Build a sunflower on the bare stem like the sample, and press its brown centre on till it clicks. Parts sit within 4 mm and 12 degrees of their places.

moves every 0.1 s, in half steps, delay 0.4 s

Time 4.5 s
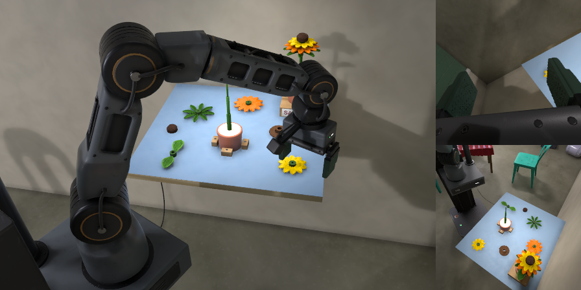C539 R536652420499600500422500562094e459573399

hold
B503500505
B509500517
B518501534
R500500504 B526501549
B533502560
R500500504 B536502566
B538502569
B537502567
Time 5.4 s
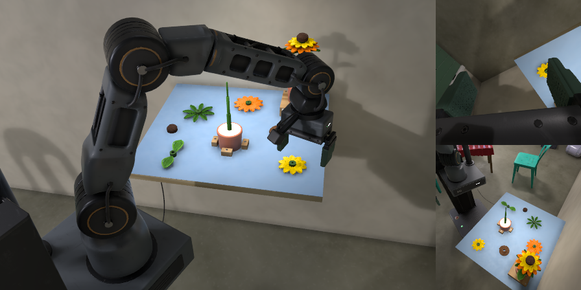C539 R537652432499600500418499557094e461573404

B533502561
R498500498 B528502550
B521501535
R502500498 B512500518
hold
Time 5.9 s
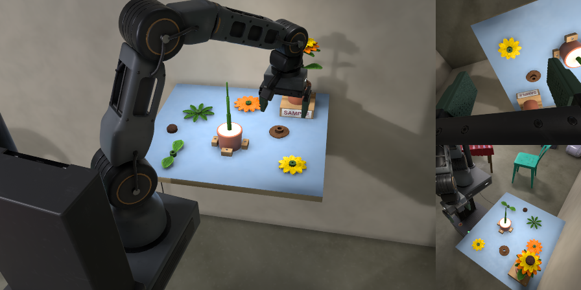C539 R530652476499600500406499535094e464573429

hold
R500500498
hold
hold
hold
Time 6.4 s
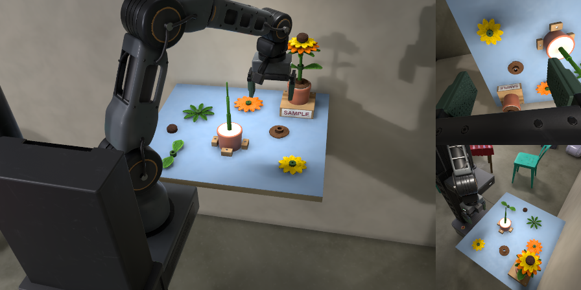C539 R526652492499600499403500526094e463573442

B503500500
B513500500
B523500500
B525500500
B516500500
hold
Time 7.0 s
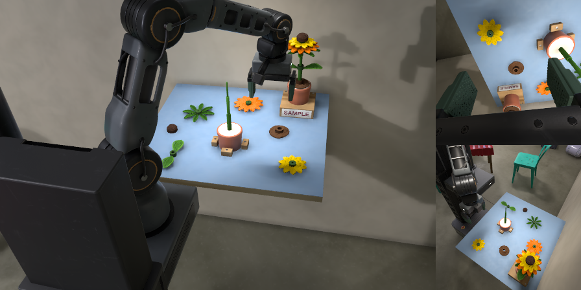C539 R526652491499600500403500526094e463573442

hold
hold
hold
hold
hold
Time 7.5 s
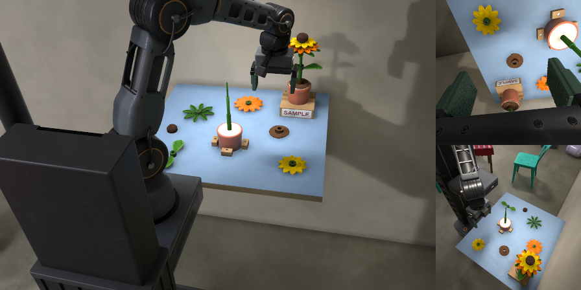C539 R528652500499600500403500526094e466573450

hold
R500502502498506500468
R498508504494516502500
R499526514490530505500
R501542524486542507500
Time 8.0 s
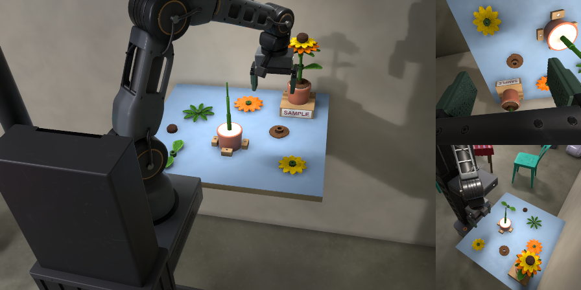C539 R528652500499600500403500526094e466573450

R502546530483550509500
R500544532483554511500
R500542534483556513500
R502538532485556515500
R504534534487558517500
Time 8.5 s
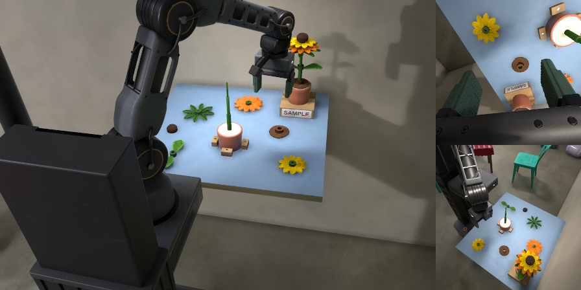C539 R528657503495600493411499546074e470576455

R504532534489556519500
R504530534491556521500
R506530534493556522500
R508530532495556522500
R508530532497556522500
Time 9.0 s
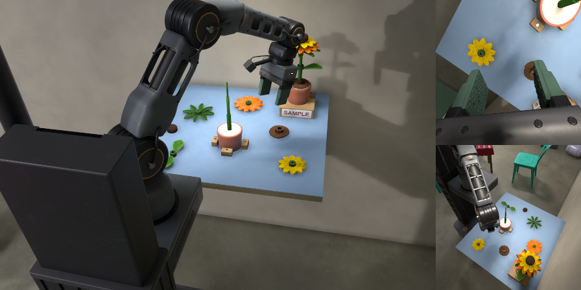C539 R528668512476596485446500584062e482587467

R508528534501556522500
R510528533503556522500
R510530531505556522500
R512532529507556522500
R512532529509556521500
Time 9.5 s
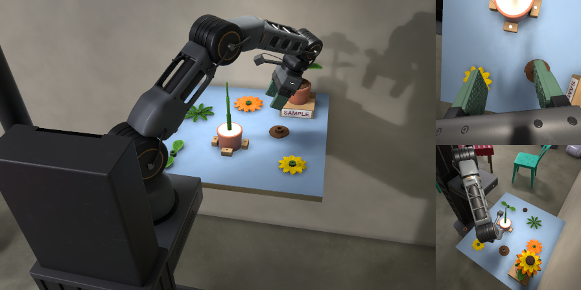C539 R530676521452588498496500600062e492601472

R514534529511556521500
R514534529515554519500
R514538527517556517500
R514544527519556515500
R513548523519554513500
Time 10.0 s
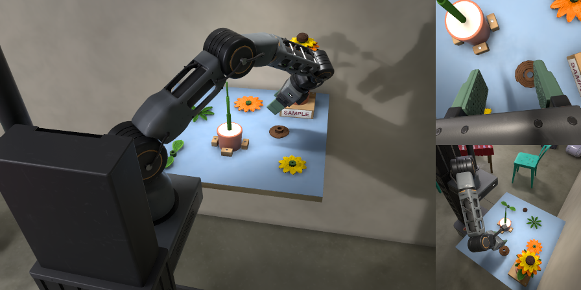C539 R533684529442576531547500588062e499608471

R511550519517548511500
R509548513514538507500
R504540508510524503500
R502530502
R500514500500502500500
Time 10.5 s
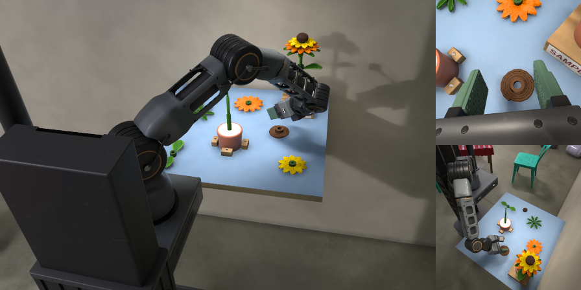C539 R537695537457559568585500553062e503611468

R500504500500502500500
hold
hold
R496516502500500500462
R492532502
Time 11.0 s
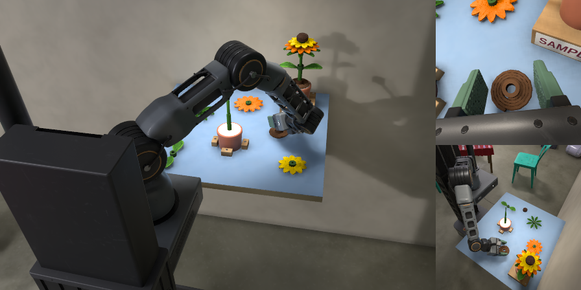C539 R538705539469553579593500536062e504615469

R494534502
R498522500
R500510500
hold
R500500500
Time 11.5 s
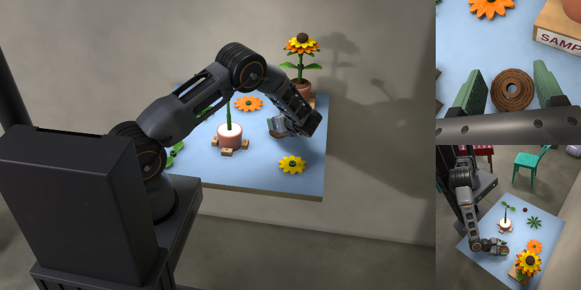C539 R537708539470553579594501535061e505617470

hold
hold
hold
hold
hold
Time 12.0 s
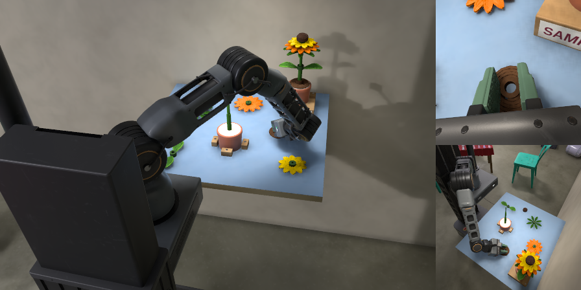C539 R537711539470553579594500535025e506619470

hold
R500480500
R498454500498496500500
R492424500498488500500
R484404501500478500500
R476388501500468500500
R466382498500460500500
R455382493500454500500
R447384489500452500500
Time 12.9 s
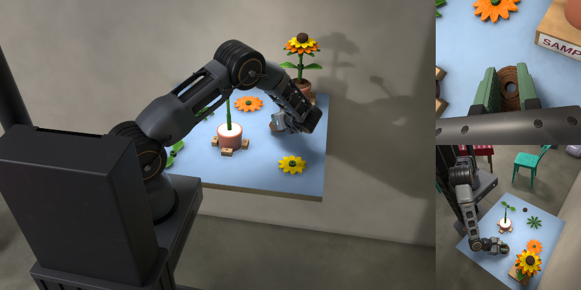C539 R536702539467553578592501539024e503613469

R439390484500452500500
R429394478500450500500
R416406469500454502500
R408420464500462502500
R403442456500474500500
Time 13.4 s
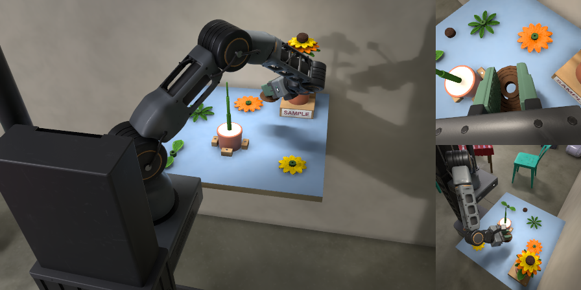C539 R526671538441553561572500569024e495600467

R407464456500486500500
R432488466500494502500
R459506480
R483512491
R494508496
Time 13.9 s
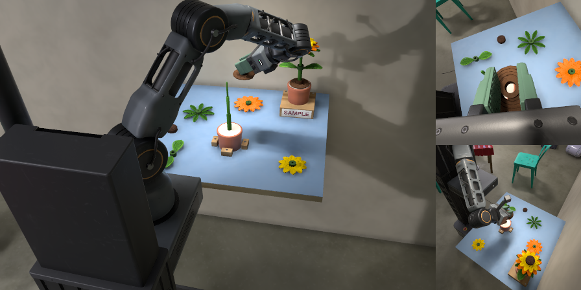C539 R504648530424554537543500590024e482585463

hold
R500504500
hold
hold
R500502500
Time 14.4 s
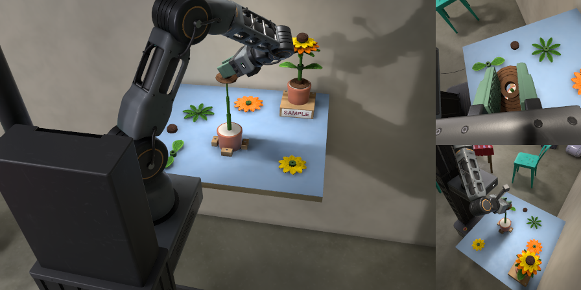C539 R494648524423553535541500591024e475580459

R498508498
R498518498
R500530500
R500544500
R500556500
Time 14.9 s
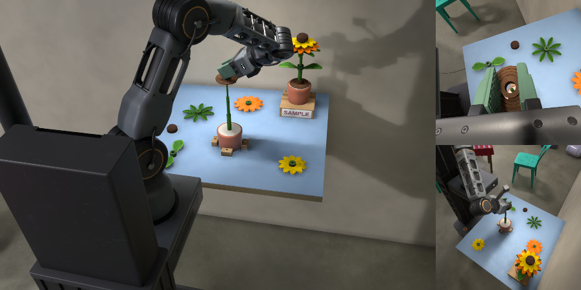C539 R493649524423553535541500591024e475580459

R500566500
R500568500
R500566500
R500562500
R500552500
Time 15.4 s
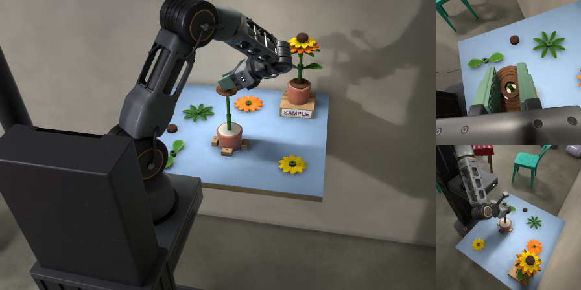C539 R493660524423553535541500591024e478583462

R500542500
R500534500
R500532500
R502536500
R500544500
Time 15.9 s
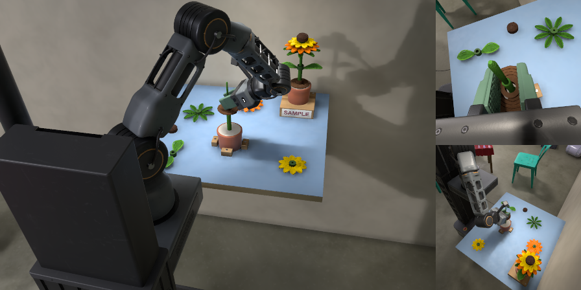C539 R493676524422553534541500591024e485590467

R500546500
R500544500
R500534500
R500524500
R500516500
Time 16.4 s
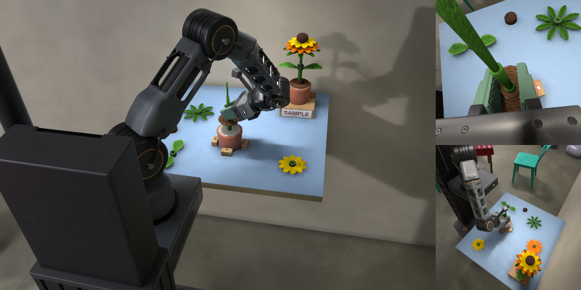C539 R493687524422553535541500591024e488595470

R500510500
hold
hold
hold
R500500500500500500514
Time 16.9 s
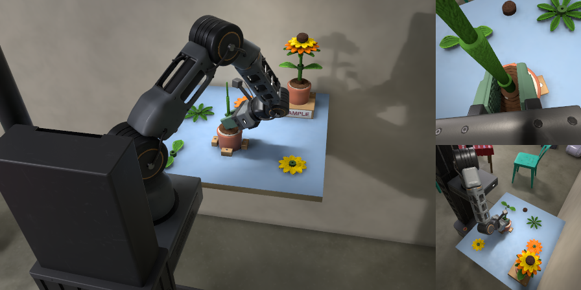C539 R493694524423553535541500591024e491600473

hold
hold
hold
hold
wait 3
R516486493498498500505
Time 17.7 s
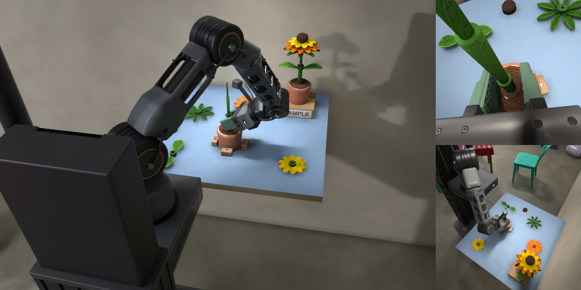C539 R493694524423553535541500591036e492601473

R531470488498494498500
R545446483496488494500
R545424485495482488500
R532400492495474484500
R510386499495468480500
R481386509495464478500
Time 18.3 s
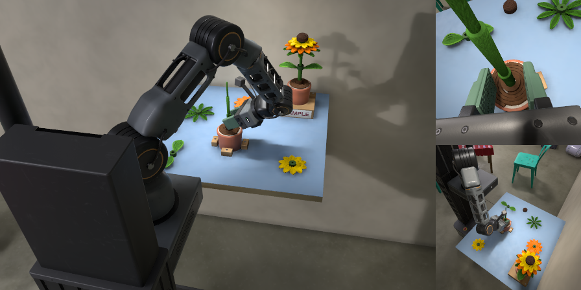C539 R496691523422554533539501592038e492600471

R453394513497460478500
R426414510499458480500
R410442505501460484500
R398474498501458488500
R389504491502456492500
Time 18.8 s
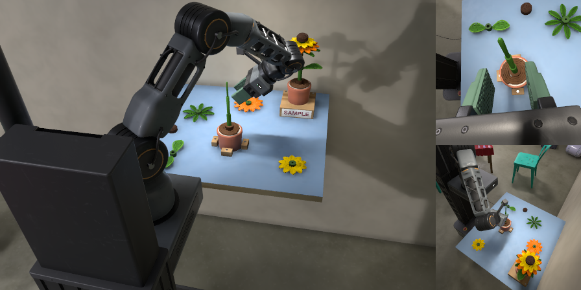C539 R502665521426566511516501599043e483589467

R393538484502456496500
R398564478500454498500
R412584473498454502500
R426594470496456506500
R438606472496458506500
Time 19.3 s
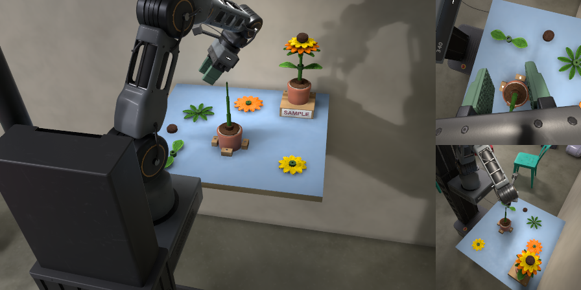C539 R477653522438577484476501597043e465579466

R448612475494462506500
R461616476494466508500
R469618480494472506500
R479604485496482504500
R488586493498490502500
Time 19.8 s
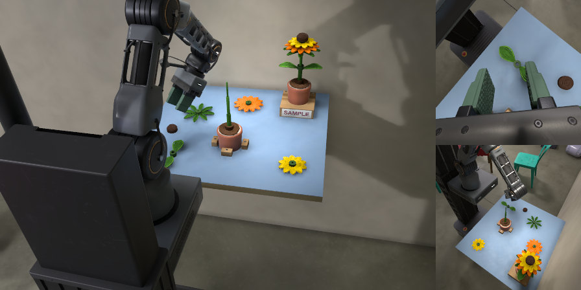C539 R456672516447575461442501581043e458582475

R496560496
R500538498
R500518500500500500500
hold
hold
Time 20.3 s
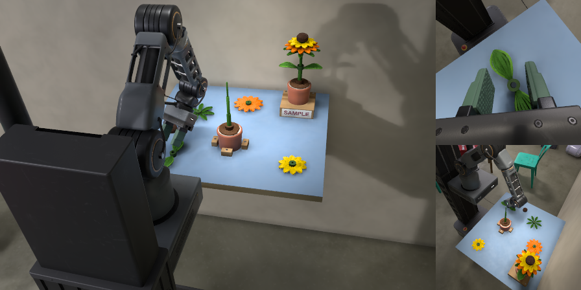C539 R447704510455570444423501563043e458598492

hold
R502512502500500500475
R502524502
R500518500
hold
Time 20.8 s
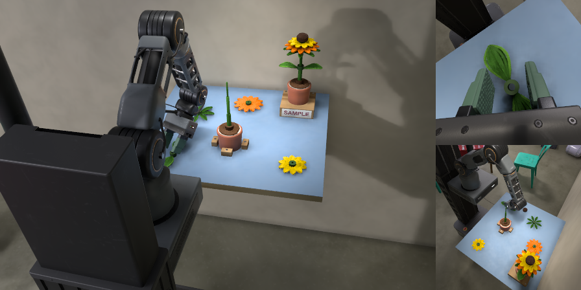C539 R446709510456570444422501563043e458601495

hold
R500500500
hold
hold
hold
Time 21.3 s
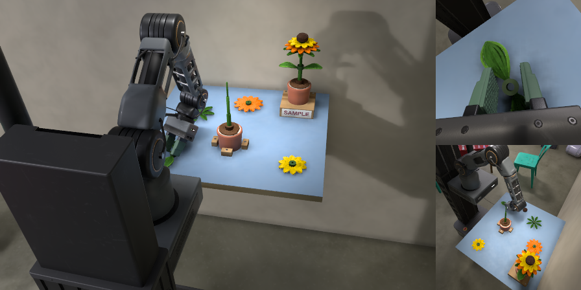C539 R446712510456570444422501563027e459604496

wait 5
R502480500500494500500
R506456498500486500500
R514428493502472500500
R523408489500458500500
R537400488500446500500
R547402489500438500496
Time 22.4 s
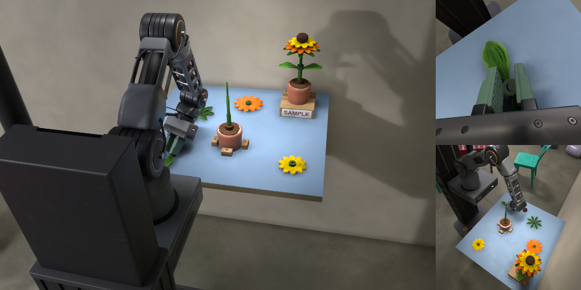C539 R447711510457570443421501561019e458603496

R554410491498436500509
R556418493498438498500
R560424498498436498500
R564426502500436500500
R569430508500436500497
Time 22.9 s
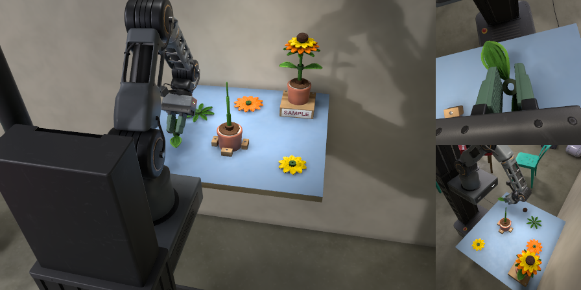C539 R454688508482571432403500525019e453589485

R573430514498436498509
R580430523498436498509
R586430533500438498500
R591436543500442500500
R587448549500452500500
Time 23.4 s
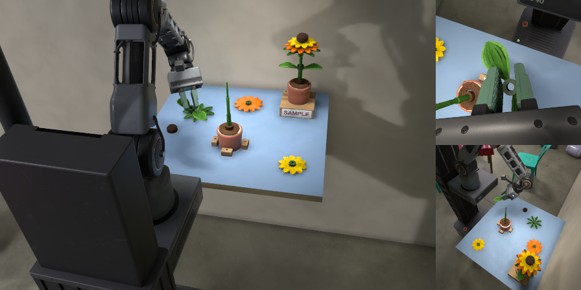C539 R471667508523571433405500468019e449580474

R565470542500470498500
R538490526500486498500
R517504513
R506506506
hold
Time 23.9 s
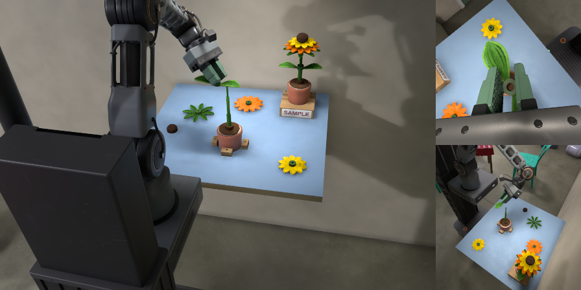C539 R493650517553571454435499424018e450576466

hold
hold
R500508502
R500514504
R500520504
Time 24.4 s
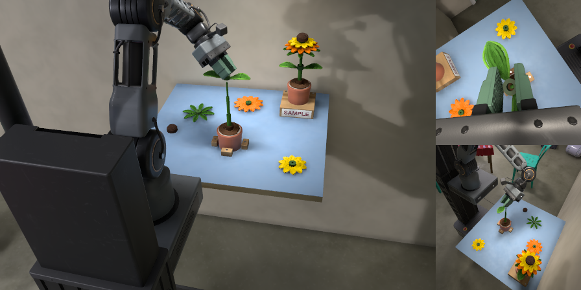C539 R498649520557570457440500420018e452577468

R500524502
R500534500
R500542498
R500546500
R500544500
R500536500
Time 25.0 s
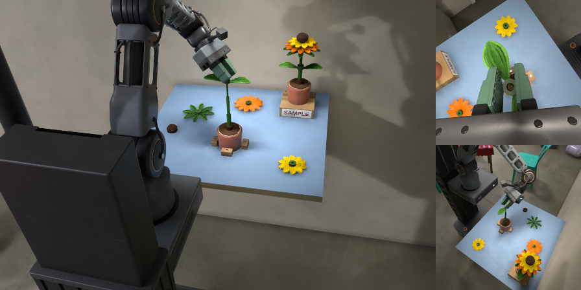C539 R498653521557570457440500420018e452578470

R500532500
R500536500
R500548500
R500550500
R500548500
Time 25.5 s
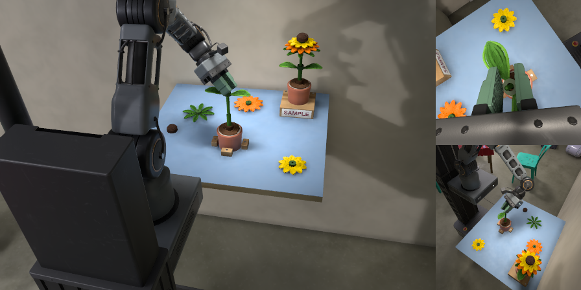C539 R498665521557570457439500420018e453581474

R500538500
R500528500
R500518500
R500512500
hold
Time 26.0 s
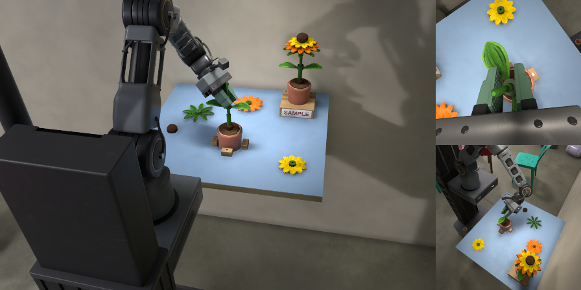C539 R498677521557570457439500420018e455585480

hold
hold
R500500500500500500514
hold
hold
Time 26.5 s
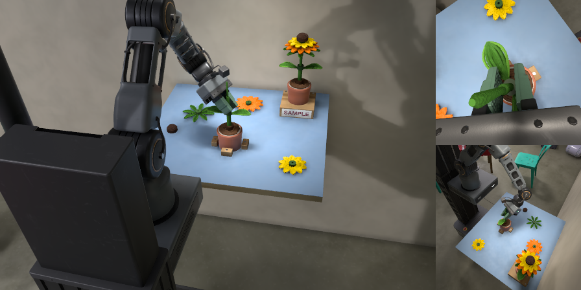C539 R498681521557570457440500420018e455587482

hold
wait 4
R489486509500500500510
R475470518
R458454531500494500500
R446448541500486500500
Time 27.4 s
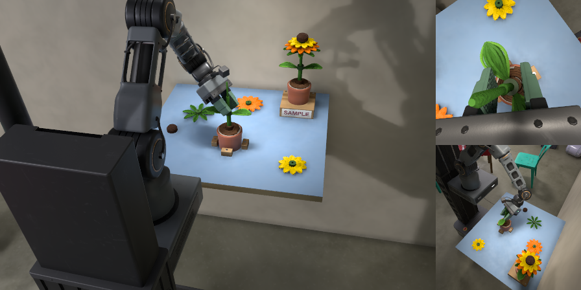C539 R498681521557570457440500420032e455587482

R445460547500482500500
R449484549500478500500
R456516561500472500500
R462544570500466500500
R467564580500458500500
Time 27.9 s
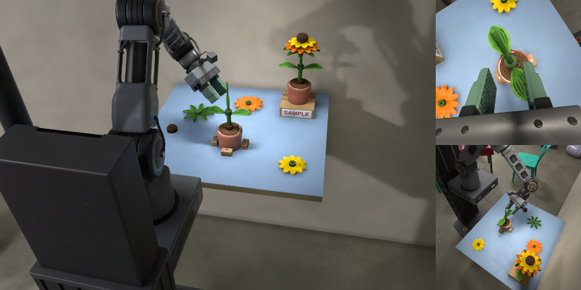C539 R489672528559570461445500416042e450585481

R471576586500454500500
R475580588502454502500
R477580588502456502500
R477580586500460500500
R479580579500466500500
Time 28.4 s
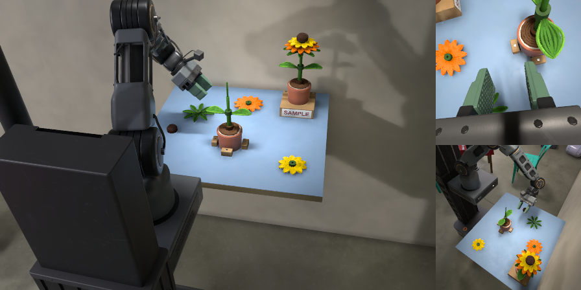C539 R479678544568570478469499405042e444591488

R484572559502478500500
R490558535
R495540518
R500522508500498502500
R502510502
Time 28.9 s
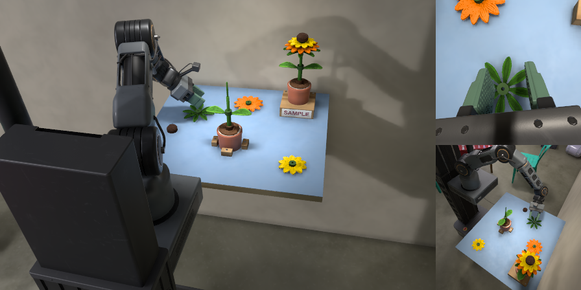C539 R472702569571571505508499400042e440609501

hold
hold
hold
R500510498500500500476
R500518498
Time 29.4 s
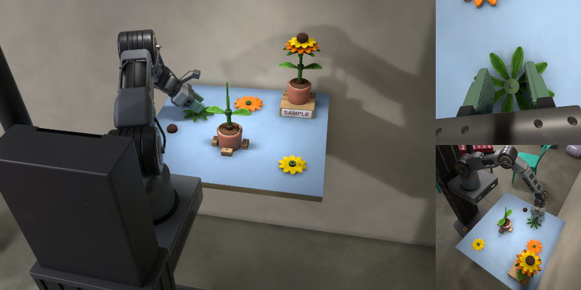C539 R471709572570571507511500401042e439617505

R500514500
hold
hold
hold
hold
hold
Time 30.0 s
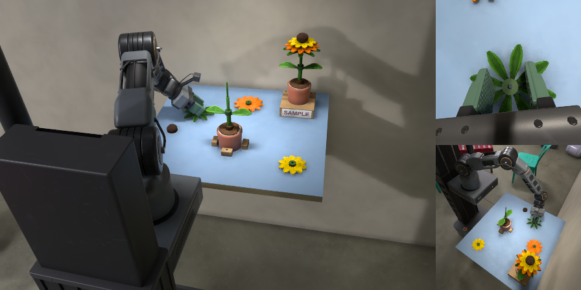C539 R471712572570571507511500401042e439619506

hold
hold
hold
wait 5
R500480498
R502456498
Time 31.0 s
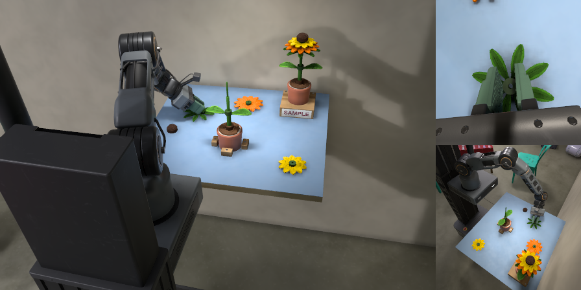C539 R471712572570571507511500401019e439619506

R504426494
R507406488
R511392477
R516388469
R520388461500498500500
R525388454
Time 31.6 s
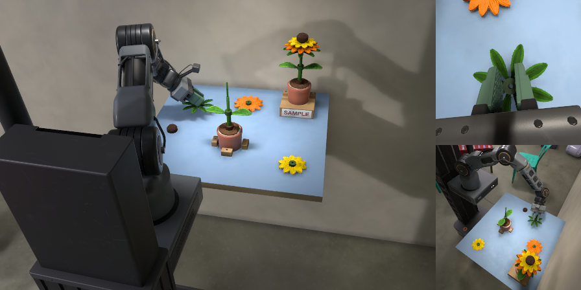C539 R471700571570571508511500401019e439612503

R531396446
R536402438498500498500
R542410429
R545418423500498500500
R551432415
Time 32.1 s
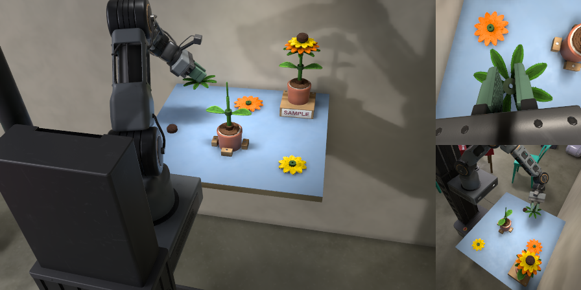C539 R476670561570571509512500401019e442590488

R554446407
R556468406
R557488412
R540506437
R524516464
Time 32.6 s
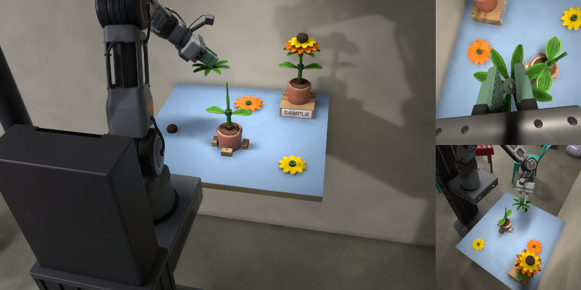C539 R488649541570571510514500401019e445574463

R511516485
R504510496
hold
R500502500
hold
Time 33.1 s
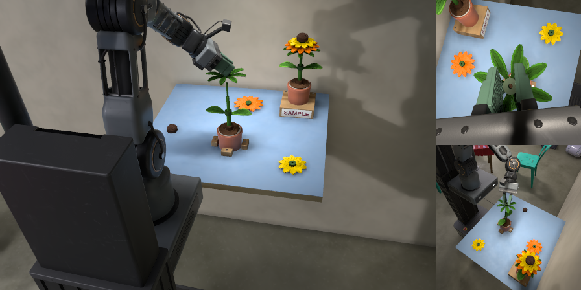C539 R499648524570571510514500401019e446569448

hold
R500504502
R498510502
R500514500
R500516500
R500522500
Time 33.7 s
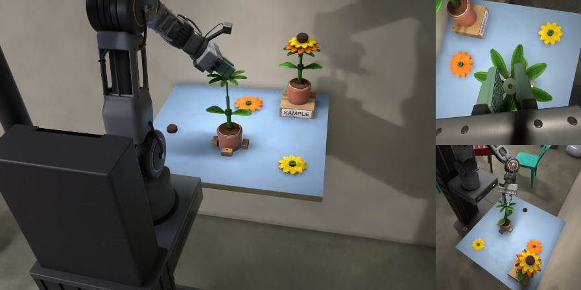C539 R499649523570571509513500401019e446569448

R500530500
R500534500
R500538500
R500536500
R500532500
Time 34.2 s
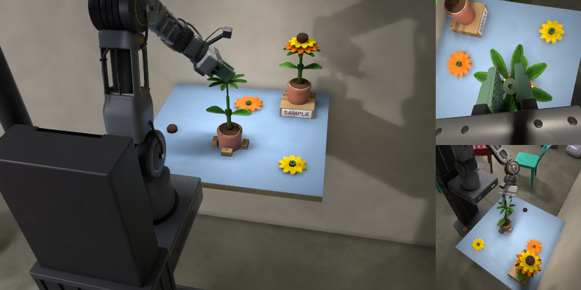C539 R499653523570571509513500401019e447570450

R500522500
R500514500
R500506500
hold
R500500500
